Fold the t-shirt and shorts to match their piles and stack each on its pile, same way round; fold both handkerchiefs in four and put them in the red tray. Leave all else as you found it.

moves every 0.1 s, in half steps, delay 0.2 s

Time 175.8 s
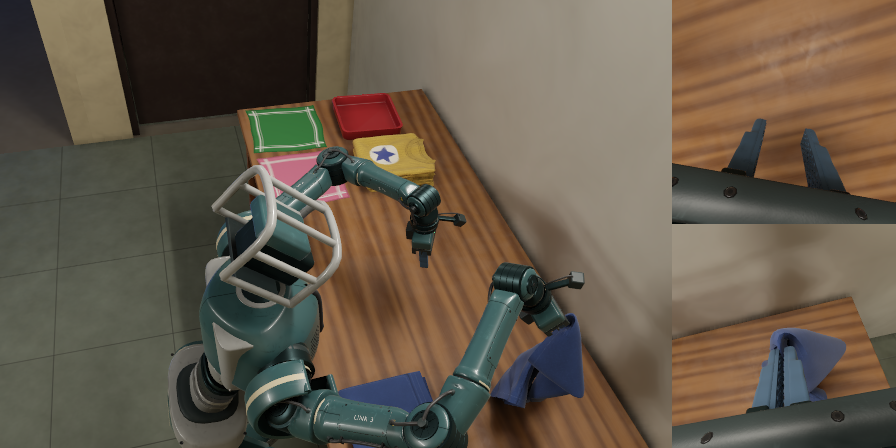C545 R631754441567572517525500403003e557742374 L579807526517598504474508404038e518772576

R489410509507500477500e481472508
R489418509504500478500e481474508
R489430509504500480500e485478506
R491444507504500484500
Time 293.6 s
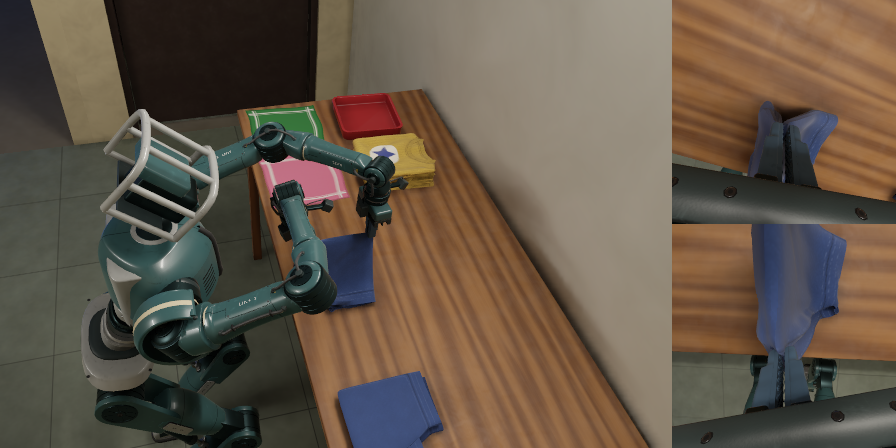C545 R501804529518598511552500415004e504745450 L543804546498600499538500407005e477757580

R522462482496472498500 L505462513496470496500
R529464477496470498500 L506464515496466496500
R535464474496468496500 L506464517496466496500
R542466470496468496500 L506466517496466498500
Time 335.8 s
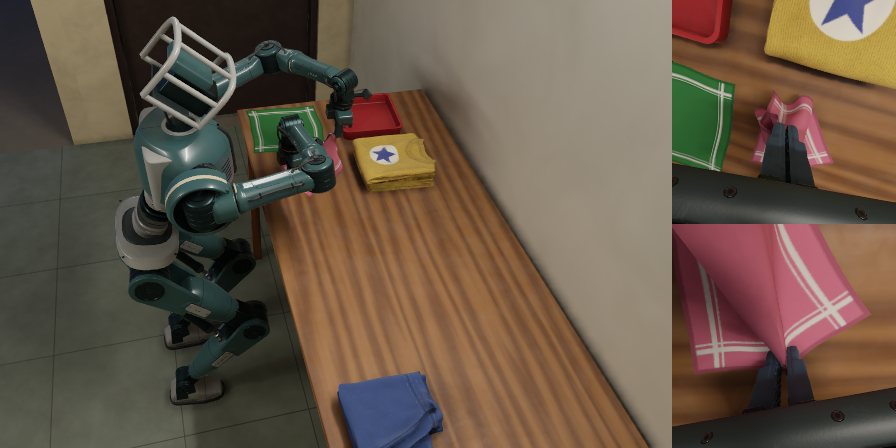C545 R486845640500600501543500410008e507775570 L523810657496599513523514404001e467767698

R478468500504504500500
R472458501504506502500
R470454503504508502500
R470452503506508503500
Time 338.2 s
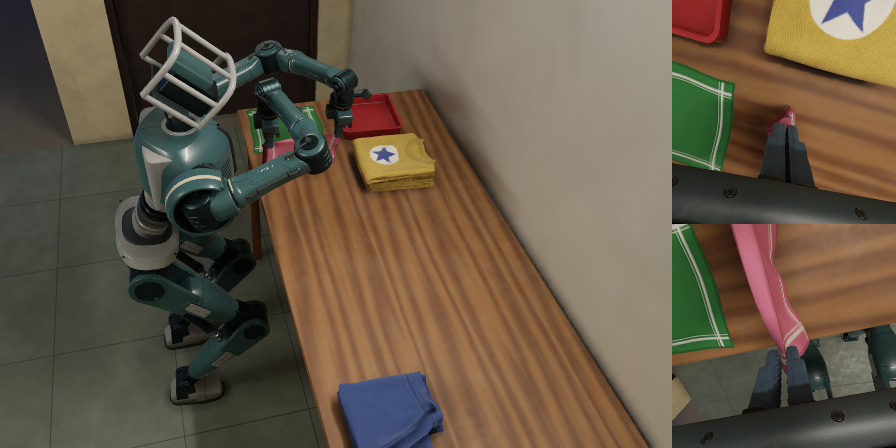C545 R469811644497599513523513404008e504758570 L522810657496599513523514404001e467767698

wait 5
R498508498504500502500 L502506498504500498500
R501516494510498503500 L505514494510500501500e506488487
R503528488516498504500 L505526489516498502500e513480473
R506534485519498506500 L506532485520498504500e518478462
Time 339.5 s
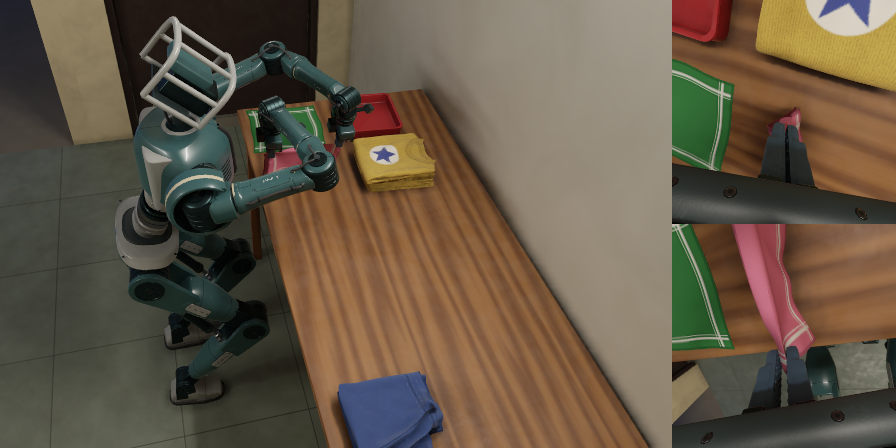C545 R470819640493596528523529407008e509764561 L523818653492596528524529407001e471763690

R507536471512500503500 L510536469512500503500
R510534469512500503500 L510534469514500504500
R510534467512498503500 L510532467514502502500
R508532467512500503500 L510532467514502502500
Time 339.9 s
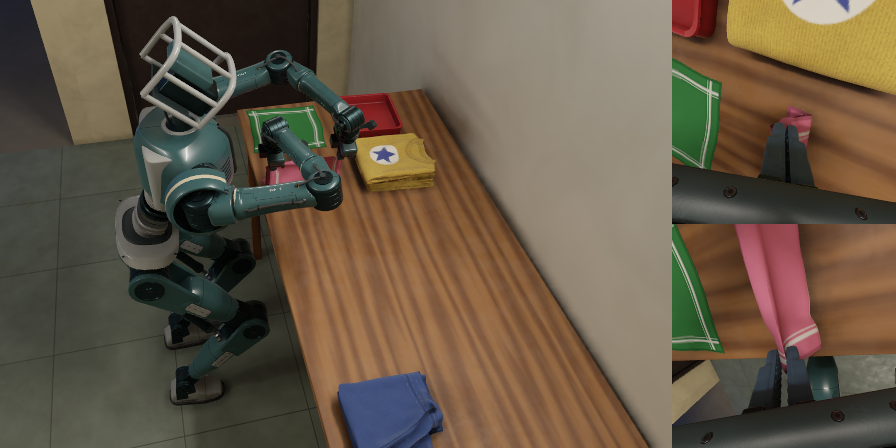C545 R472827634491593537523538410008e512771550 L525825647490593536523538410001e476765681

R508530467512500503500 L510532467512500503500e517512441
R510530465512500503500e497526435 L510530465512500503500e513506435
R510528463512500503500 L510528463512500501500e514512433
R508524465512500503500 L510526465512500501500e513524435
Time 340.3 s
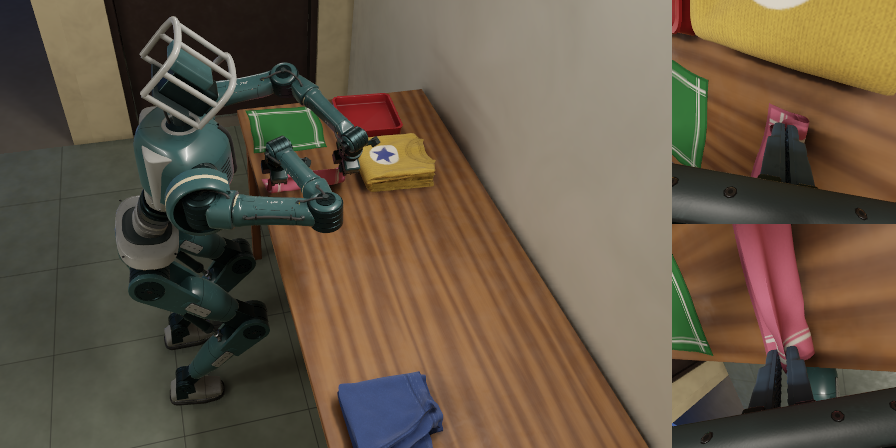C545 R474834626488588546522547415008e512779534 L527833639488588546522548415001e481769666

R508522467512500503500 L510524467512500503500e507526436
R510520465512498503500 L510522467512500503500
R508516465 L510520465508500501500
R508514465504500500500 L510518467
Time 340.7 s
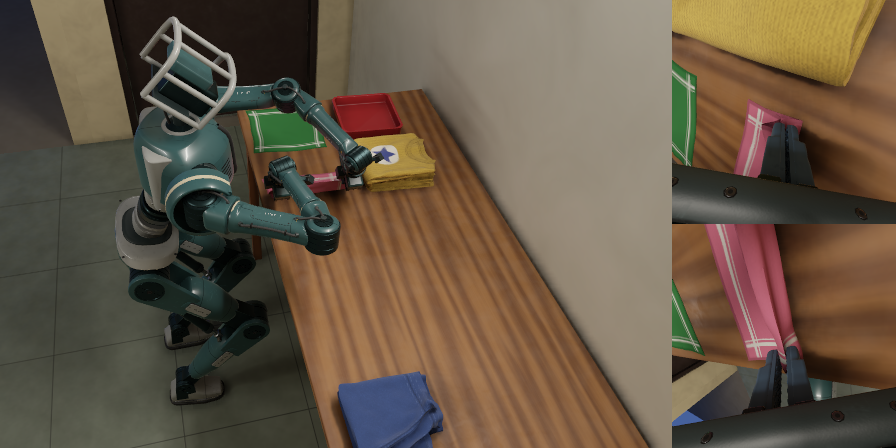C545 R475838620487584553521554419008e510783524 L529837632486584552521554419001e483773656

R508512469 L510516469502502500500
R507508473 L507512473
R504506480500500502500 L506508481
R503504488 L505504491502500498500
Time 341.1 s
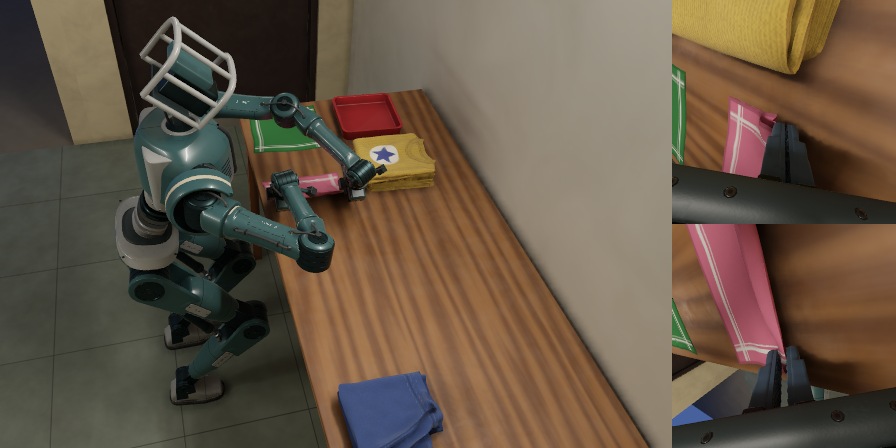C545 R477841613486582555521557420008e507787512 L531841625486582555520557420001e483778644

R501502494 L502502496
L500502498
hold
hold
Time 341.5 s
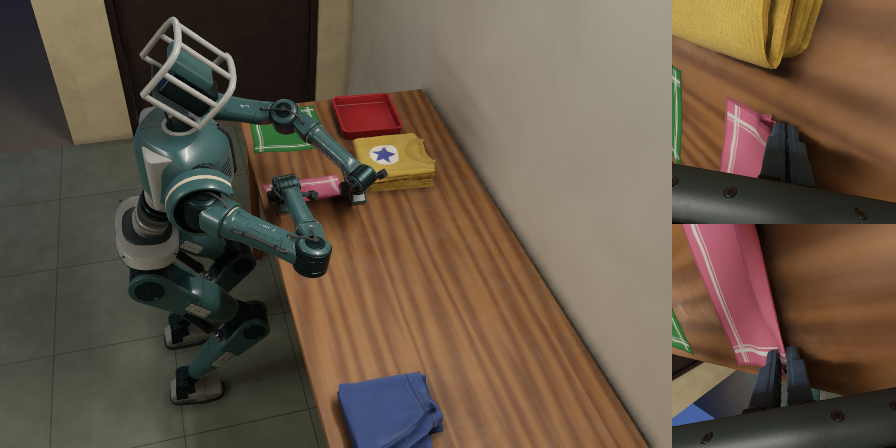C545 R478842611486582555520557420008e505787509 L531842623486582556520557421001e482780639

hold
R500498500500500500514 L502498500500500502517
R500496498 L502496498
R503496490 L501496490498500500500
R506498483496500498500 L502498482496500498503e500512496
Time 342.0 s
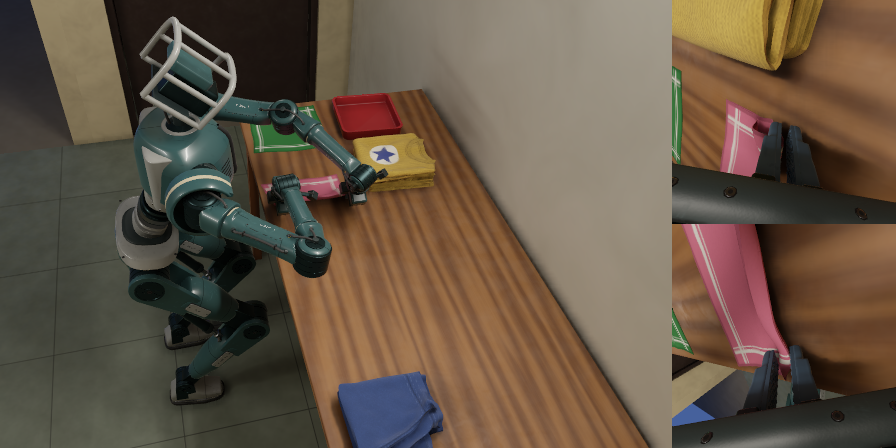C545 R478841611486582555520557420019e505787509 L531842623486582556520557421012e482780639

R507498477494500497500 L505498474494502497500
R507498471492500499500 L507498477492500497500
R507496473490500499500e495494487 L506494481490500497500e500542504
R506492479490500497504e498478496 L506494487490498497503
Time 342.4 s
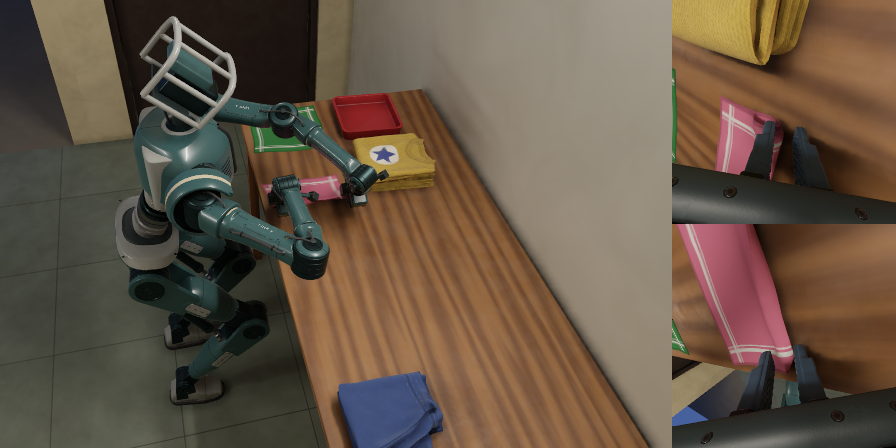C545 R479841607487584553521555419022e504786506 L532841619487584553520555419020e482782637

R504490486488502499500 L502492496488496497500
R503486490484506498500 L502484496487496494500
R503482494482508498500 L500482498483496494500
R503474494480510500504 L500476498483494492505e507478547
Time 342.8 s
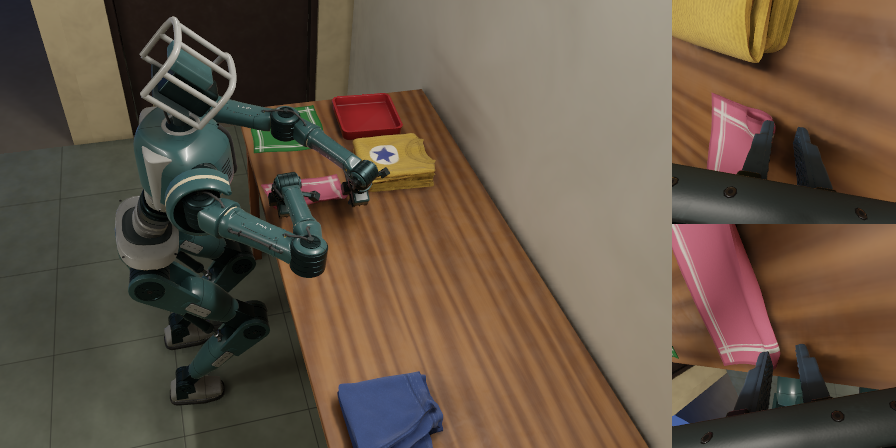C545 R480839602488588546520548414026e503782504 L533839616488588546523548415023e482787639

R503468494480510500500 L500468500483494492500
R503464494482510498500e510478519 L500464502483494494500e503460547
R503460494482510498500e507460529 L499460508483494494500e499454548
R500460496482508500500 L497458510485494494500e497458548
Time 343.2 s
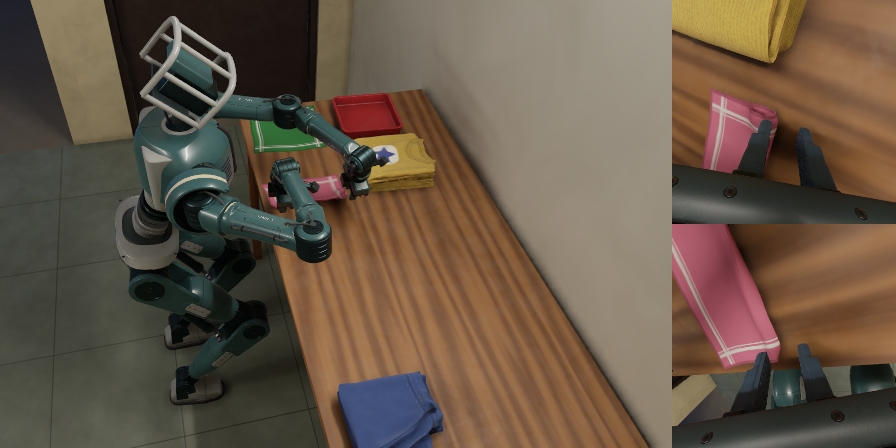C545 R481833601492594534515535407030e505775510 L533834616491594534528535411028e483783649

R500472498 L497472506488498497500e496474532
R500492498496502500503 L500492502496500500503
hold
R500500502500500500500
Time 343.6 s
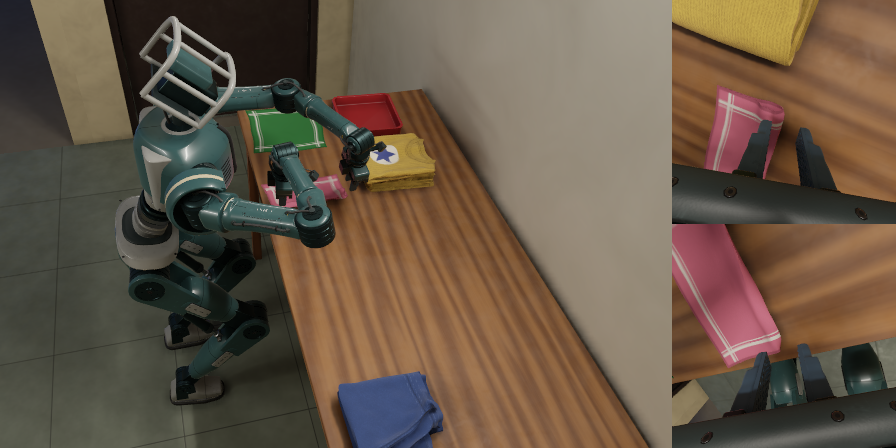C545 R481827600494597525510526404030e506768515 L533827618494597525532525409028e483775658

hold
hold
hold
R500498498500502500500 L498498504498496498500
R502498498498506502500 L497496510496494498500
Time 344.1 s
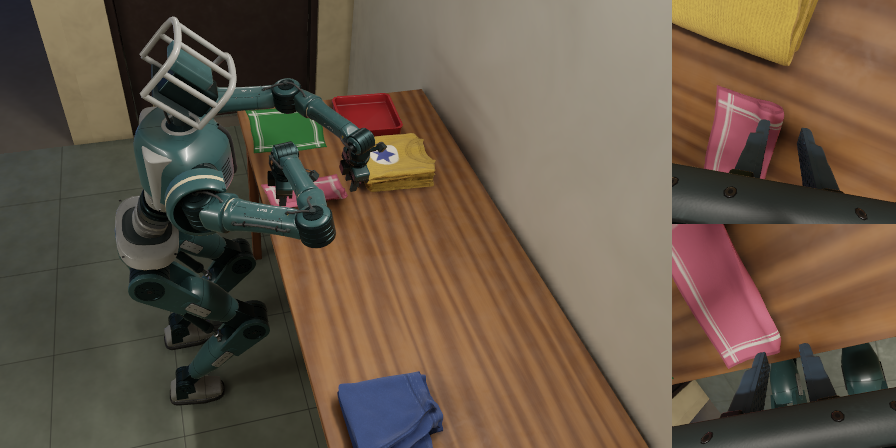C545 R481827600494597525510526404033e507768516 L533827618494597525532526409031e483774657

R502494496496512502500 L494492519496488496500
R503492494496518502503 L491490527495484493503
R505490494494524501500 L488488535493478491500
R507490495494528503503 L486486539491474491504
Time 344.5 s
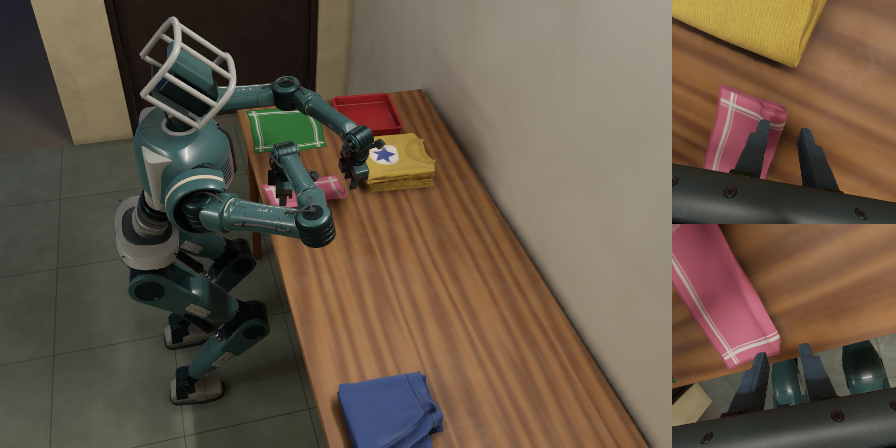C545 R481826600494597524506524403033e506767516 L532826620494597523537524410031e483774661

R509490495491530505500 L481486540489472491500
R509490495492532503500 L480488538489472491500
R508492499492532503500 L480490536489472489500
R510494499492532503504 L478490536489470489504
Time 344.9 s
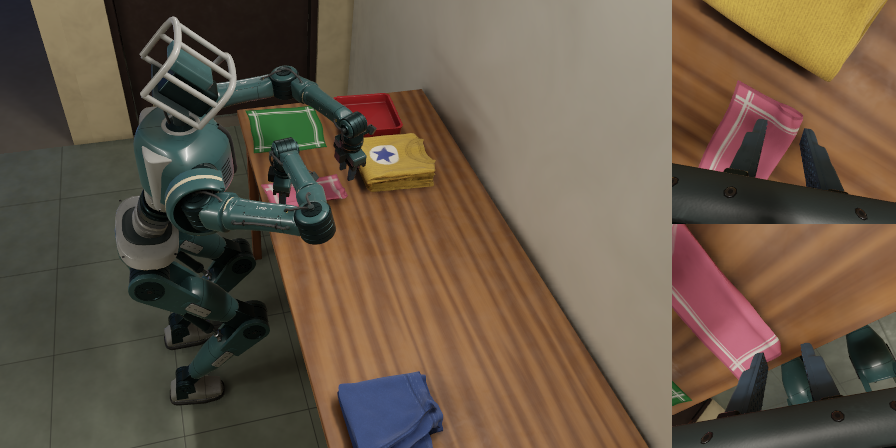C545 R483824599496598520486520403036e506765516 L529823627497599516554515417036e480773675

R512496499491532505500 L478492534489470491500
R512496499491532505500 L476496532489472491500
R512498501492532503500 L477498528489472489500
R514498502494532503503 L477498528489470491503
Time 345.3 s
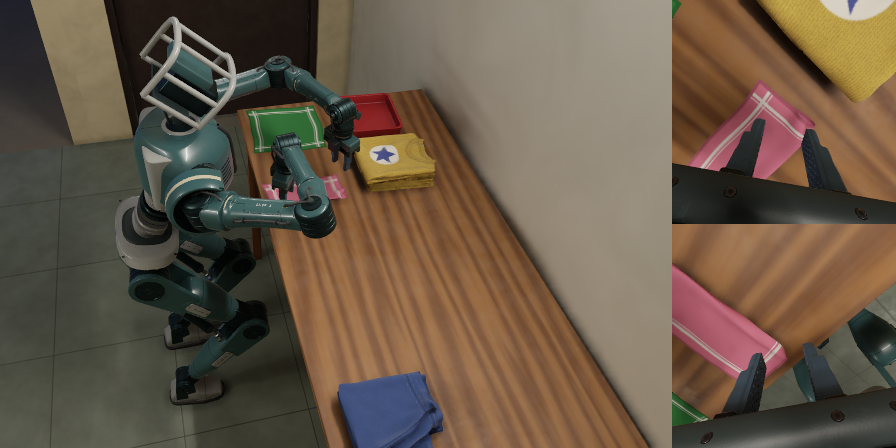C545 R485823598497599515463513408040e506762519 L524821635503600508571504430040e474773689

R514500504494530503500e499484512 L475500525491468495500
R517502508496530502500e500486514 L471502523492466501500
R521504514496530500500 L463504522491466505500
R522508519498532502503 L459506522491466505504
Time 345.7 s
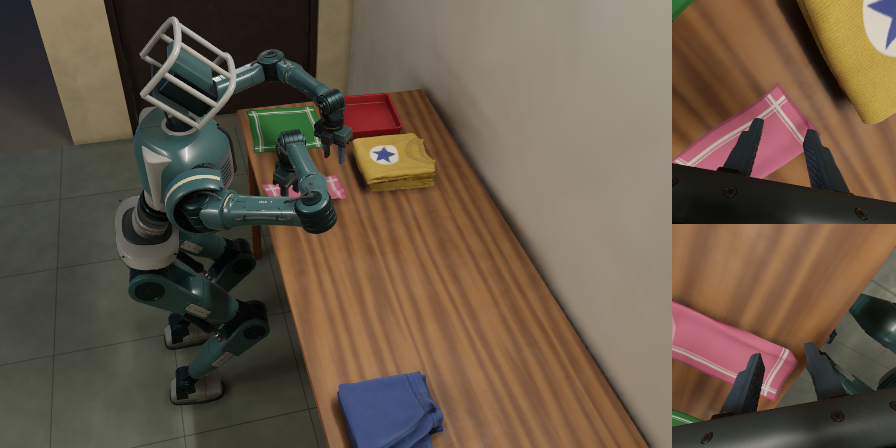C545 R487823599497599510442506419043e506760521 L519821641508600502585494447043e468774699

R524510523498532502500 L456510519491464505500
R525510525498532502500 L454510517491464505500
R525510527496530502500 L454512513491464505500
R523512527496530500503 L457512509491464505503
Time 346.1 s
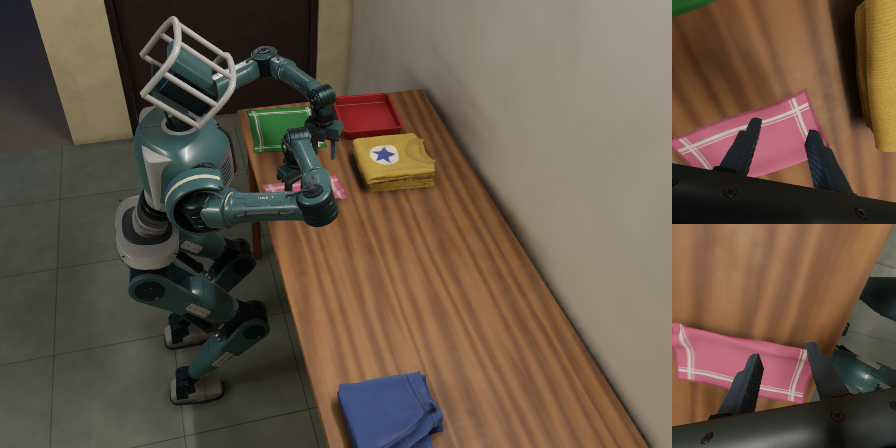C545 R492824602498600508425504434046e507759526 L511822645505600497596494471047e462776707

R519512526498530500500 L461514504491466505500
R517512524498530500500 L464514500491468505500
R516514522498526500500 L468514494494474503500
R512514519498520500500e501496526 L473516493496482502500
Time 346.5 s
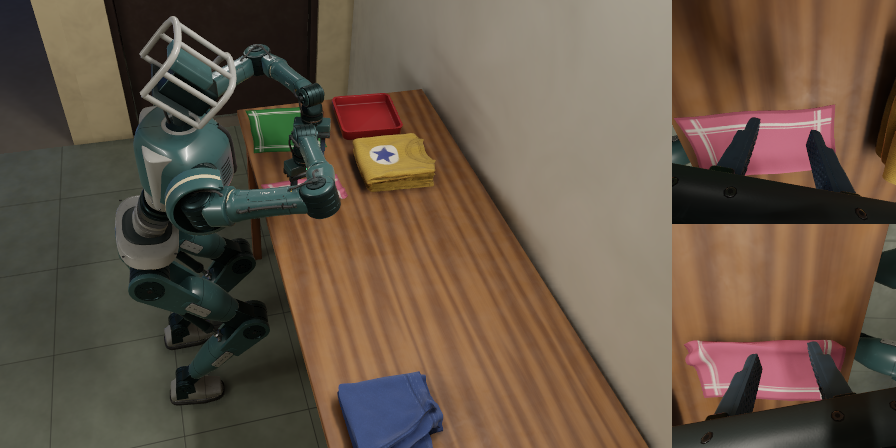C545 R497827608499600506412502452049e509760532 L502825647503600492600496497050e456778713

R508516519498516500500e492472531 L477518491498486502500
R508516517498516500500e482446536 L481518492498488502500
R506516515498514500500e475436542 L483518490496490502500
R507514513498512500500e473440541 L485518488496492502500
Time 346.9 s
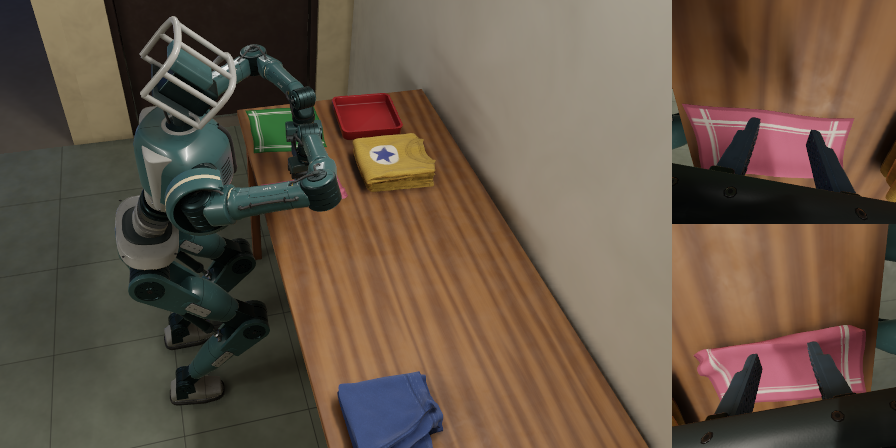C545 R499830612499600504406500467049e509758538 L496828646503599489599498513050e453780715

R505512511498510500500e476454538 L489516489498494502500
R503510508498508500500e481468528 L493514491498496500500
R502506504500506498500e488482519 L495508493500496500500
R502504504e493488511 L496504496
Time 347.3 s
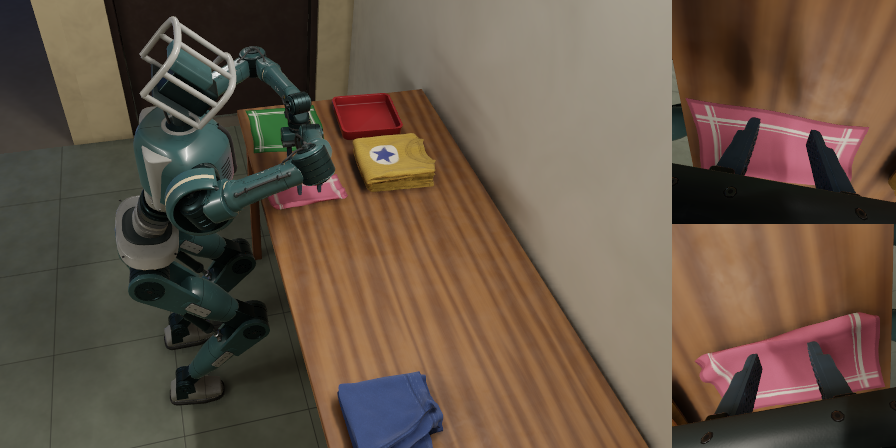C545 R501833615499600502403500476049e504746547 L493832644503599487598500519050e452782716

R502502500500502500500 L500502498
hold
R500500500
hold
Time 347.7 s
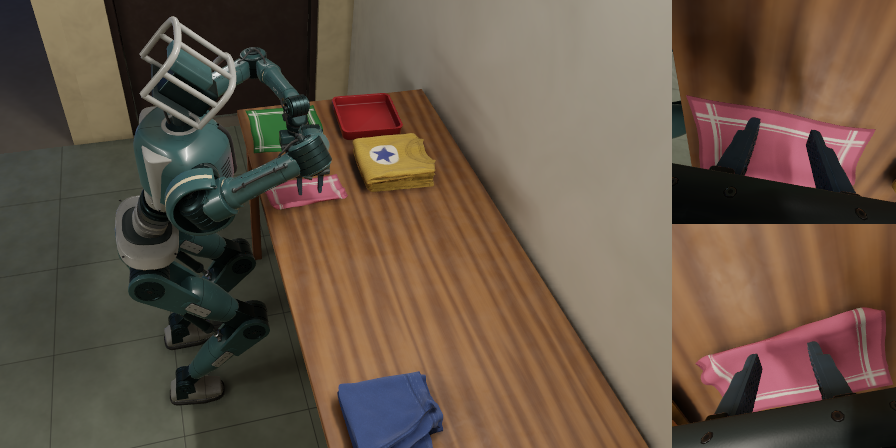C545 R501834616500600502402500479049e502743550 L492833643503599487598500521050e452783716

R500502502
R497510506500498500500
R497520510500496500500
R497528512500494500500
R499534510500494500500
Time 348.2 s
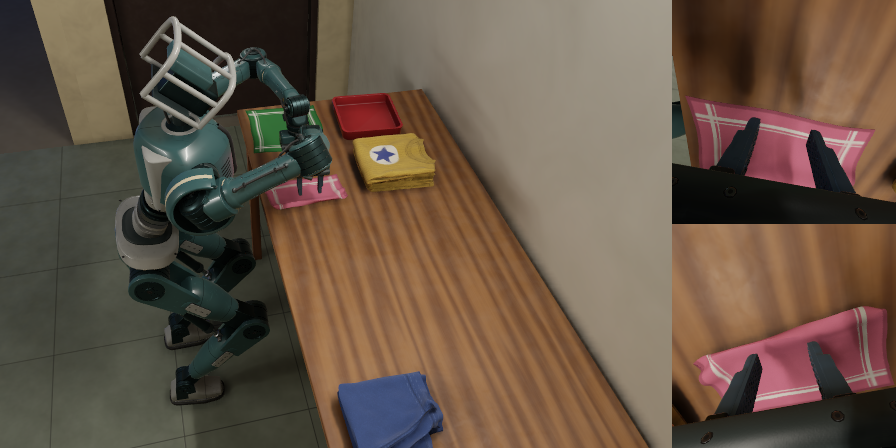C545 R501835617499600502402500478049e502743550 L492833643503599487598500521050e452783716

R499534506
R500532504e498504520
R500524502e496498518
R500516500e497498512
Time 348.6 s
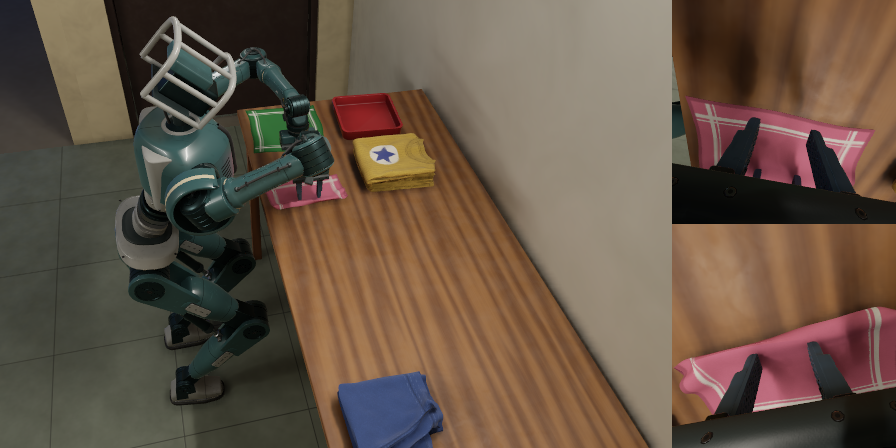C545 R500842619499600502403500475049e503747554 L492833643503599487598500521050e452783716

hold
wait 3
R502504496
R503502492
R503502488
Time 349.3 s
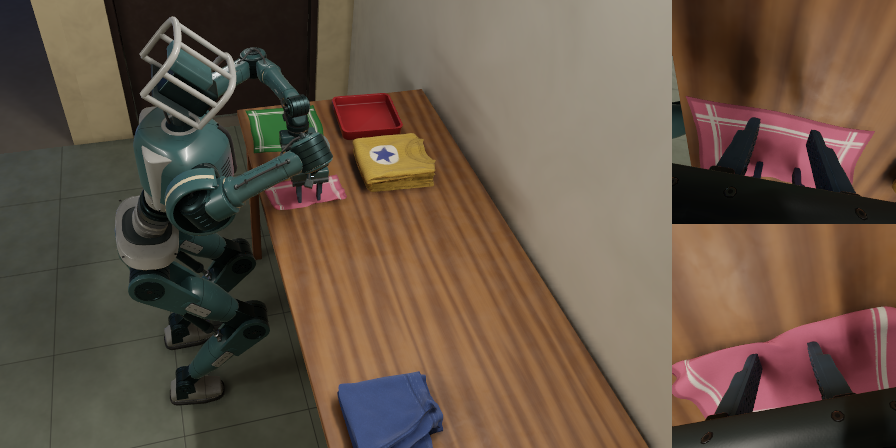C545 R500845619499600502403500475049e503747557 L492833643503599487598500521050e452783716

R503502488
R503502488
R501502490
hold
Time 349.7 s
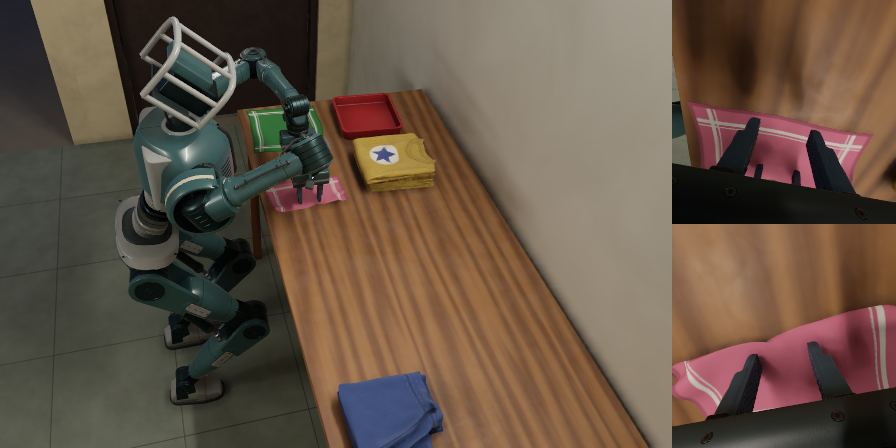C545 R501845617499600502403500475049e503746555 L492833643503599487598500521050e452783716

hold
R500502498
hold
L500500498
R500500498 L500504496
R500496498 L503508492
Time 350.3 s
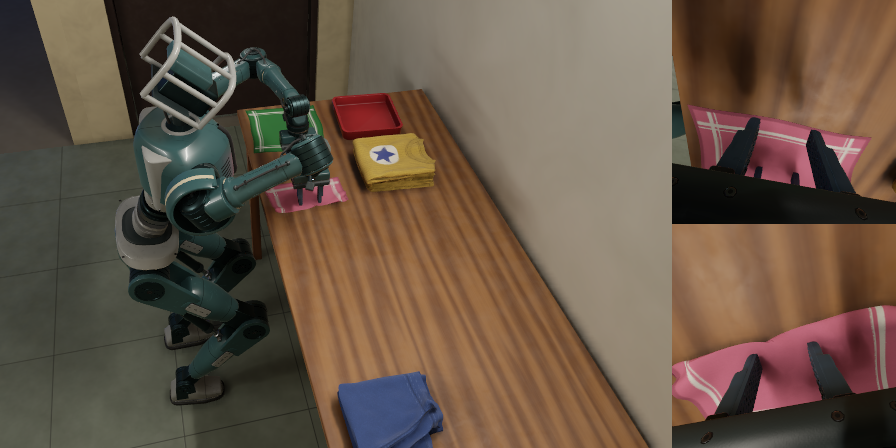C545 R501845616499600502403500475049e503746554 L492833643503599487598500521050e452783716

R500490498 L503512488504500500500
R500486500502500500500 L504514484506500501500
R500486500 L504516482506500501500
R500488498502500500500 L504518482506500503500
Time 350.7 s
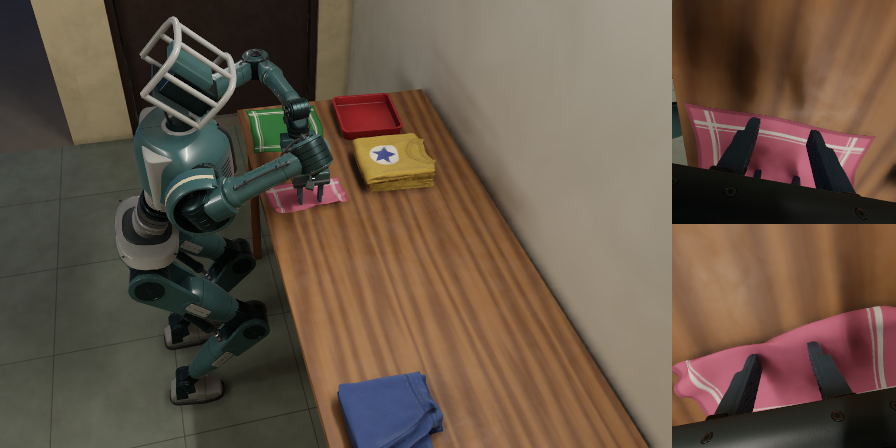C545 R501844616499600502403500475049e503746554 L493835641503599489598500521050e454784714

L504518484506500503500
R500496496502500500500 L504516486
R501498492504500500500 L504516486502500500500
R504500486504500500500 L504514486
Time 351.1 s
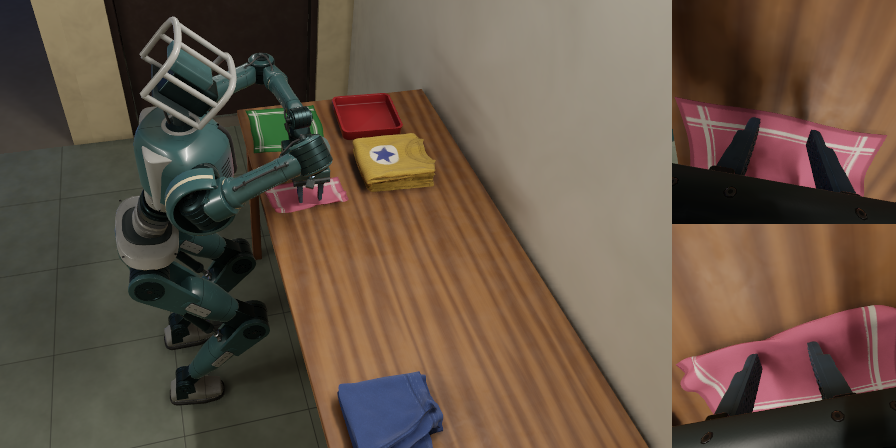C545 R501842615499600503403500475049e502745552 L494839637501600493598500521050e459784710

R504502486504500502500 L503512488
R501502490 L503512492
R501504494502500500500 L502512496
R500508498 L500512498
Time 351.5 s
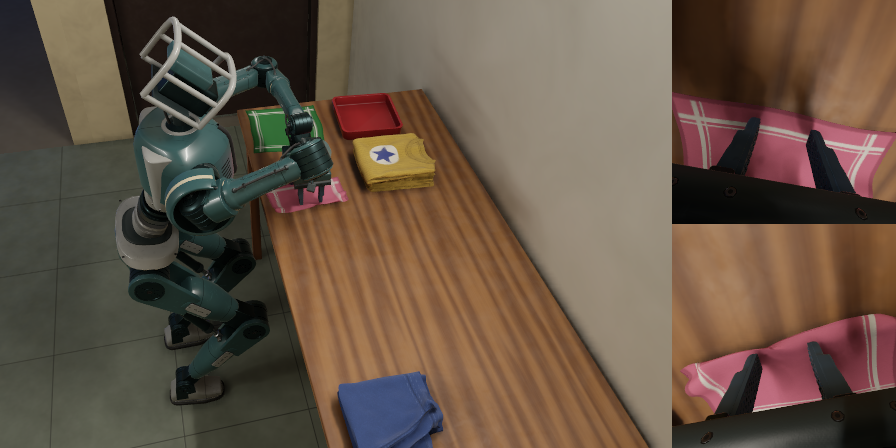C545 R502841613498600506403500475049e503744548 L494841635501600493598500521050e461786708

R500510500 L500510498
R500512500 L500508498
R500512500 L500506500
R500510500 L500506500
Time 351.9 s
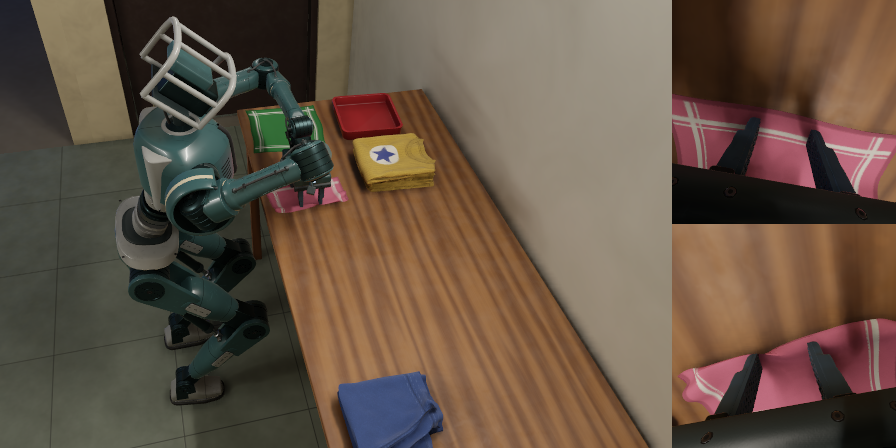C545 R501843613498600507403500475049e503745548 L494844634501600493598500521050e462787707

R500508500
L500506500
hold
L500506500500500500500
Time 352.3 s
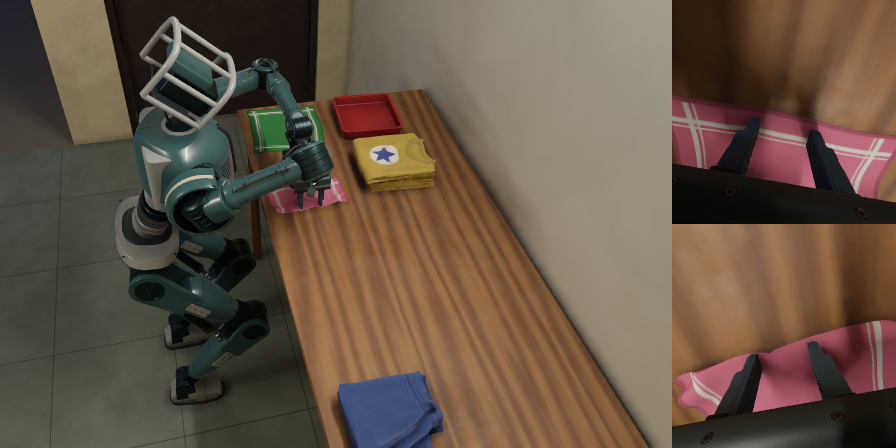C545 R501845613498600507403500475049e504746548 L494844634502600493598500521050e462788707

hold
hold
R500504500500500500495 L500506500500500500494
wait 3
R502504500500500500495 L500506500500500500495
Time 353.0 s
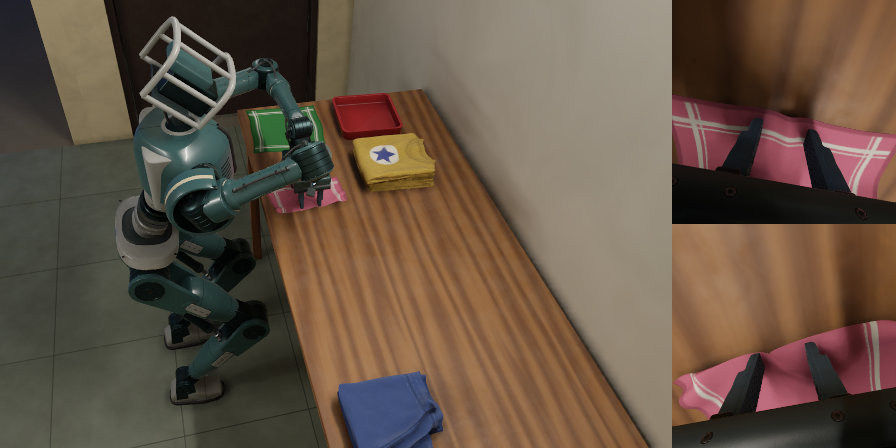C545 R501845613498600507403500475044e504746548 L494844634502600493598500521044e462788707

hold
hold
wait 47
R502502500500500498494 L500506502500500500494
hold
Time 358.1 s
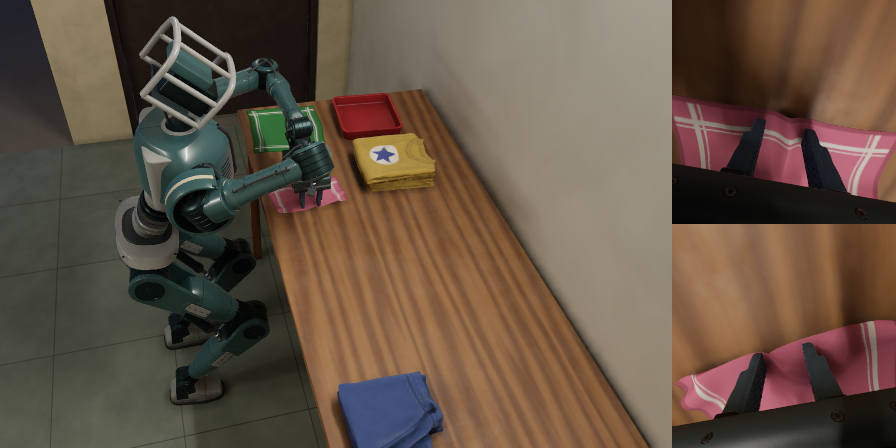C545 R501845613498600507403499475040e504746548 L494844634502600494598500521039e462788707

hold
hold
R500504500500500500495 L500506500500500500495
hold
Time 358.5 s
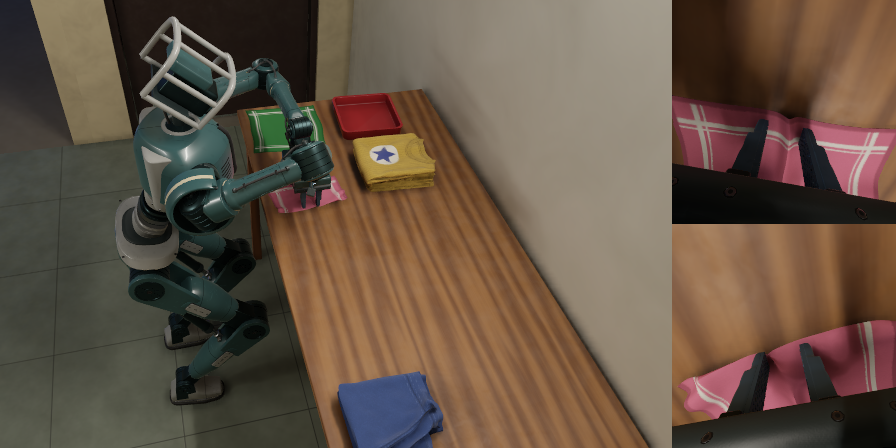C545 R501845613498600507403500475034e504746548 L494844634502600494598500521034e462788707

hold
hold
R500504500500500500494 L500506500500500502494
hold
hold
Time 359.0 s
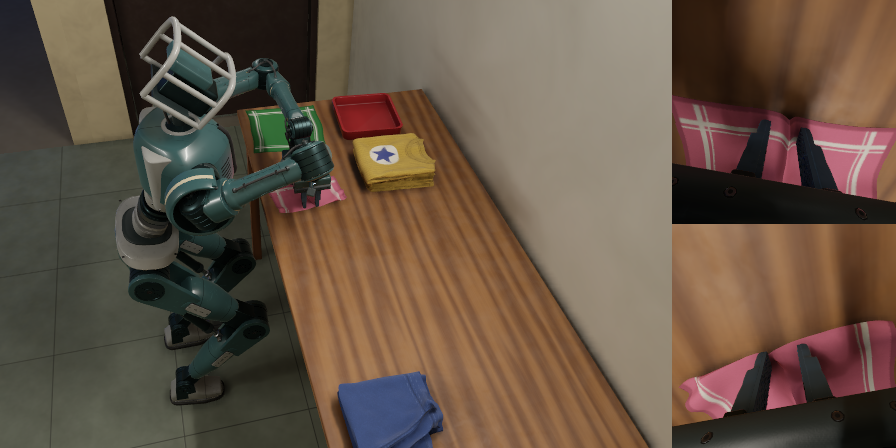C545 R501845613498600507403500475025e504746548 L494844634502600494598499521025e462788707

hold
R502504500500500500495 L500506500498500500495
hold
R500504498
hold
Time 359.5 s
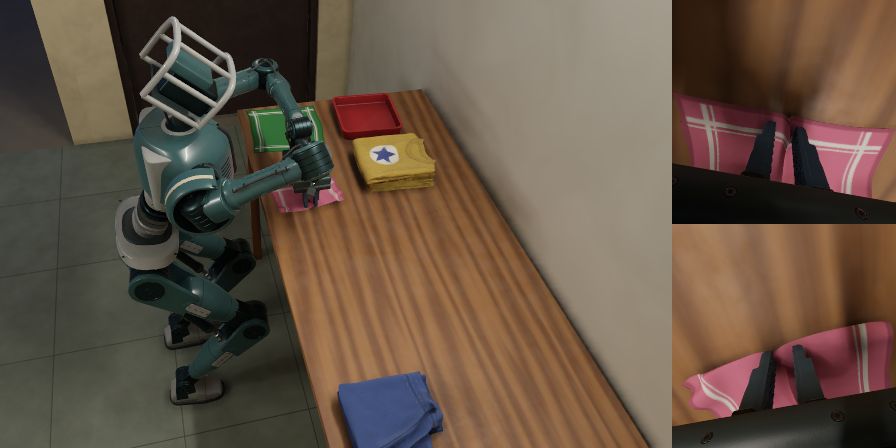C545 R502845613498600507403500475019e504746548 L495844634502600493598500522018e462788707

R500504498500500500494 L500506502500500502494
hold
hold
hold
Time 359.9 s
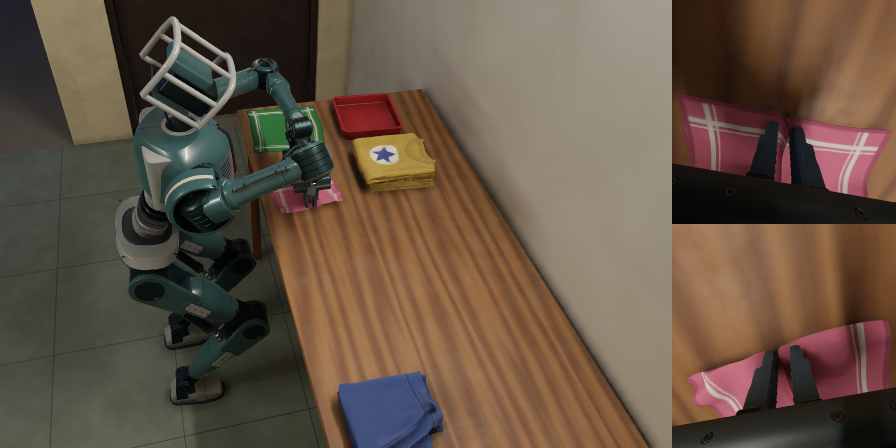C545 R501845613498600507403500475013e504746548 L495844634502600493598500521013e462788707

R500504498500500500493 L498506500502500500494
R500504498500500500493 L498506500502500500494
hold
R502508498
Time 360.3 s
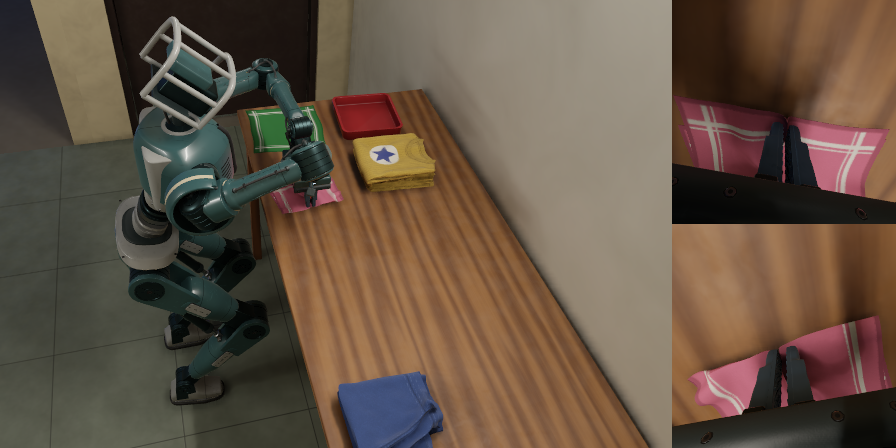C545 R501844613498600508403500475006e504746548 L495844634502600494598499521005e462788707

R502504500498500500495
hold
hold
R500504498
